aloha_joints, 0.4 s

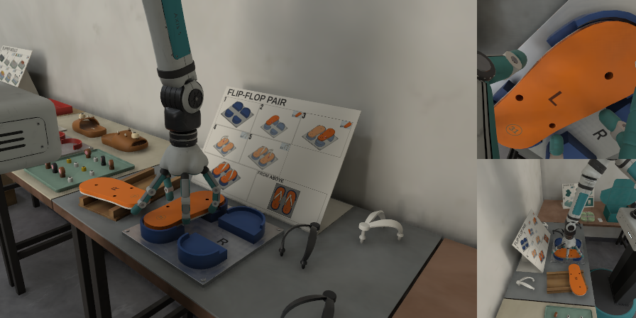R joints -5 46 120 -1 14 99, 477 40 52, 0 0 -100, -5 -100 0, 106, tips 0 -61 147, 113 -37 129, 36 50 147, -36 50 147, -108 -35 133. Torso joints 802. Base. Camera -12 -563 459, 69 63 -36, 68 -73 3
[-0.095, 0.800, 2.096, -0.012, 0.244, 1.723, 0.67, 0.000, -0.061, 0.147, 0.113, -0.037, 0.129, 0.036, 0.050, 0.147, -0.036, 0.050, 0.147, -0.108, -0.035, 0.133, 0.802, 0.000, 0.000, 0.000]

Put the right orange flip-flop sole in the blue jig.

[-0.177, 0.685, 2.242, -0.021, 0.075, 1.600, 0.68, 0.000, -0.062, 0.147, 0.112, -0.036, 0.130, 0.036, 0.050, 0.147, -0.036, 0.050, 0.147, -0.110, -0.036, 0.131, 0.802, 0.000, 0.000, 0.000]
